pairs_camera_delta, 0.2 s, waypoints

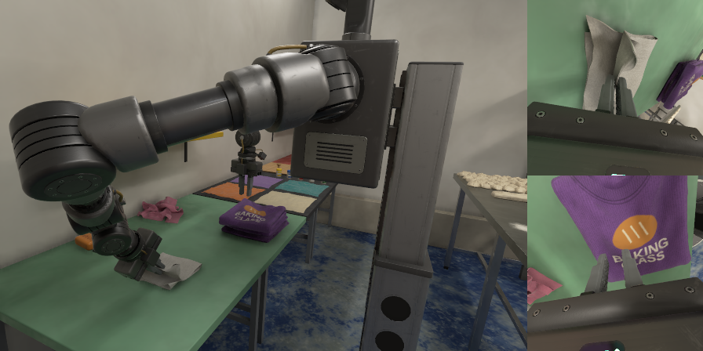R -69 63 1154, -6 97 23, 88 16 -45, 22. L -277 244 802, 21 60 77, 32 -79 52, 5. Base. Camera 467, 6 -97 -23

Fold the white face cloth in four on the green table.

R: position x=+0 y=+0 z=+0 | L: position x=+1 y=-1 z=+0 grip=+19 | base forward=+0 left=+0 turn_left=+0.0
